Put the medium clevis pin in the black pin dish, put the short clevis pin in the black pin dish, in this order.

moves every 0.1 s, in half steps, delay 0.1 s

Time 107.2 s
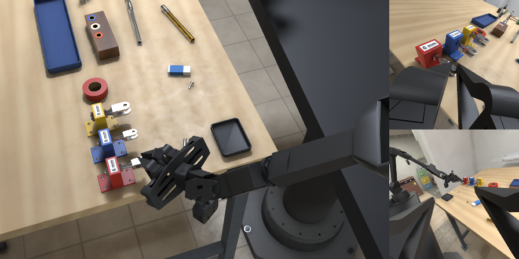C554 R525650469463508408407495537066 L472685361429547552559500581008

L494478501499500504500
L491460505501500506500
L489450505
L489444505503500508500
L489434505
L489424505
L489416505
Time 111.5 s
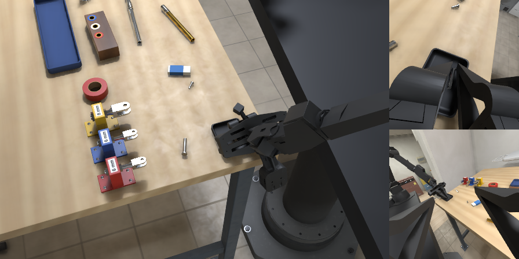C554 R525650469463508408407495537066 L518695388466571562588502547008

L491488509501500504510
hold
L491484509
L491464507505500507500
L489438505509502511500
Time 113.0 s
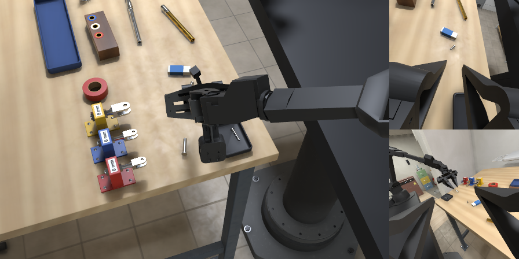C554 R525650469463508408407495537066 L499678401490567573599500514026

L492542572485526504500
L500530561494518503500
L499512538
L493496519501504504500
hold
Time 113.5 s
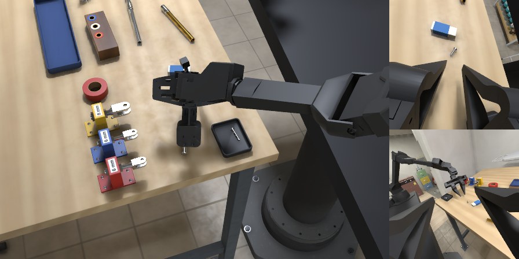C554 R525650469463508408407495537066 L497689413502575566600500497026

L491480507
hold
hold
L490484515504500503496
L489488525
L487494535503500504500
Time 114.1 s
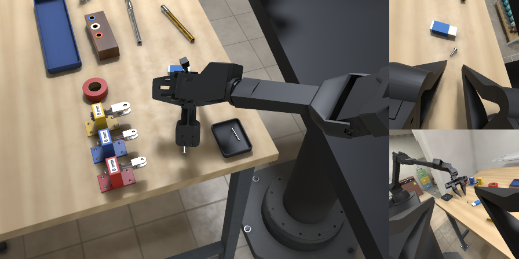C554 R525650469463508408407495537066 L497690413502575566600500496022

L490496541
L492496545503502506500
L492498545
L491498537
L490500527
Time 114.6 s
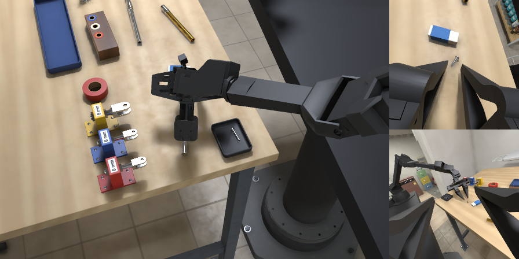C554 R525650469463508408407495537066 L496693420502575566600501496022

L489498519
L488496513
hold
L491488509503500504478
hold
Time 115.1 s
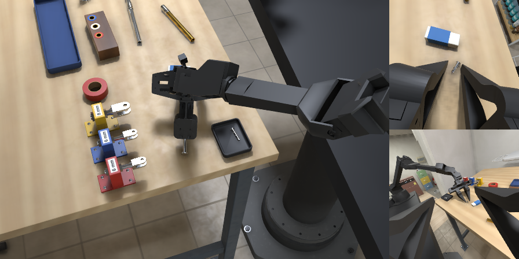C554 R525650469463508408407495537066 L496696422502575566600501496023

L493490507503500504500
hold
hold
hold
L495466505503500504500
L493442505503500506500
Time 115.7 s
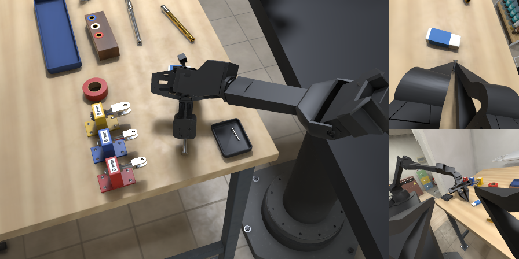C554 R525650469463508408407495537066 L495696422502574567600502496004

L491420509505500507500
L489400507507500509500
L495386491509496509500
L506384469513492508500
L527404431516482500500
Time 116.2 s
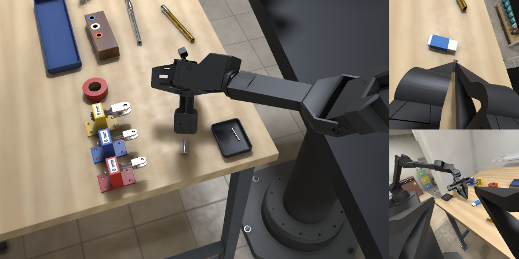C554 R525650469463508408407495537066 L497688420501574567600501497004

L540428400520470499500
L547446377522460501500
L552456370520452505500
L556462370513448508500
L558468373507446509500
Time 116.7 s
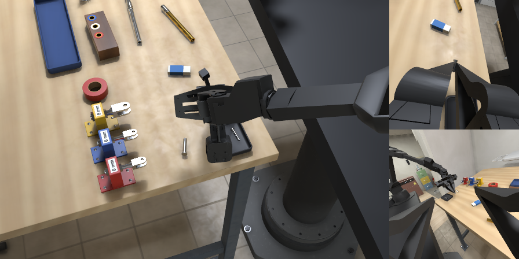C554 R525650469463508408407495537066 L508683397485567573598500520004

L557478375499450510500
L555490380493454507500
L538506410492466501500
L521518446495480495500
L507512477
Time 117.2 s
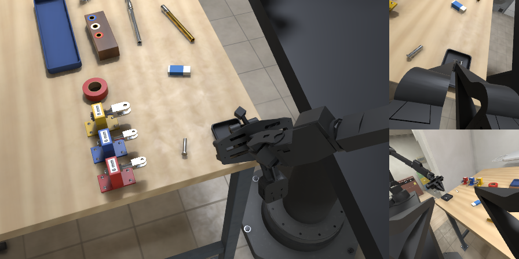C554 R525650469463508408407495537066 L518685377466570563589502545004

L499502492
hold
L496498497500498500500
hold
hold
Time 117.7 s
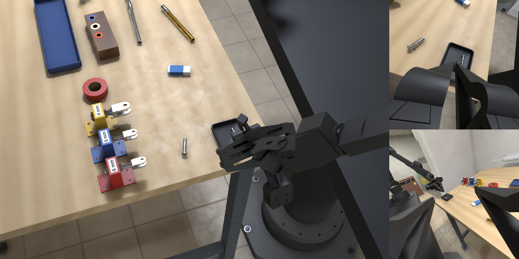C554 R525650469463508408407495537066 L518686376466570563589502546004

L490506511502500502500
L483516524
L477526533
L477528537
L480524530
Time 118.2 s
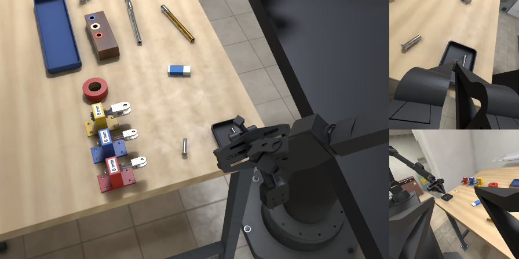C554 R525650469463508408407495537066 L517691378467570563589501545004

L483518520
L484506512501498504500
L487498508
hold
hold
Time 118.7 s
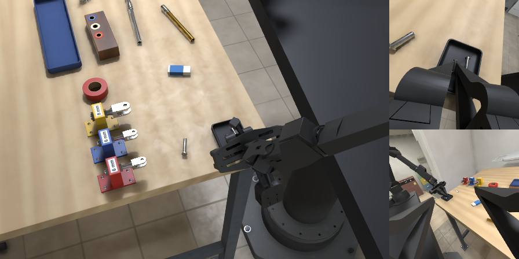C554 R525650469463508408407495537066 L516695381466571562589502546004

L489488507501500504510
L489488507501500504509
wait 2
L491484507
L494462503505500509500
L496432499506500513500
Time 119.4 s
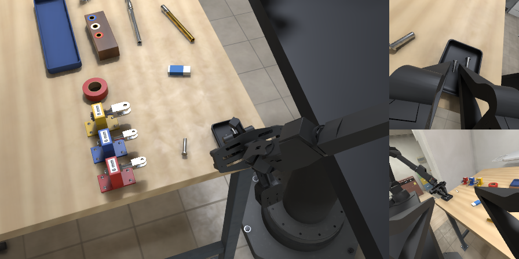C554 R525650469463508408407495537066 L516695381466570562589502546013

L506398489509498519500
L515374476511496522500
L532378454509492519500
L549392436508490517514
L558408427508488515500
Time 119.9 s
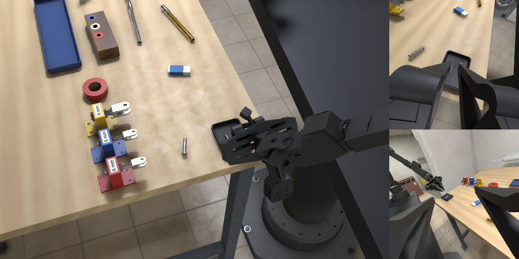C554 R525650469463508408407495537066 L520679376459564564587508548013

L558422429506488515515
L548436442506488513500
L536448458505492511500
L522464475503494508500
hold
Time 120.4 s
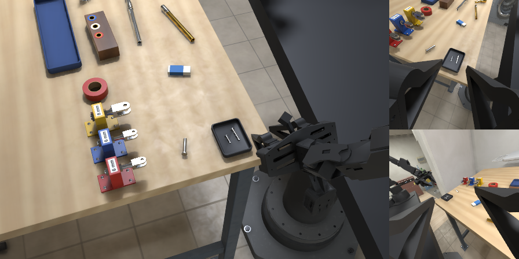C554 R525650469463508408407495537066 L530667364450559563583512554040

hold
hold
L498488498
hold
hold
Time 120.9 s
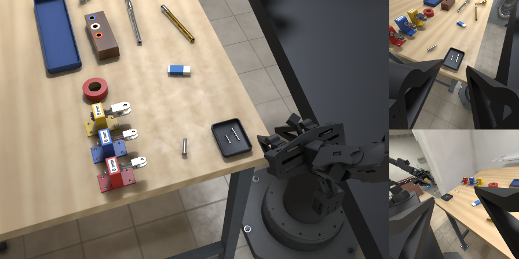C554 R525650469463508408407495537066 L531667363449559563583513555040

hold
hold
hold
hold
hold
